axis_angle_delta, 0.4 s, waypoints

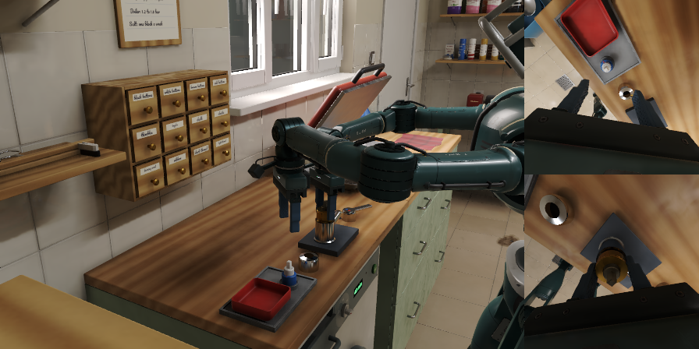R 512 7 106, 0 0 -100, 75 -66 0, 47. L 530 241 175, 0 0 -100, 62 -79 1, 74. Base. Camera 177 1167 608, 39 -87 -31, -91 -41 -2

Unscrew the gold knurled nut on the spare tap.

right rotation: -0.06 0.01 1.00 0.7; gripper: 5.8
left position: 0.0 0.0 0.0
base: 0.0 0.0 0.0
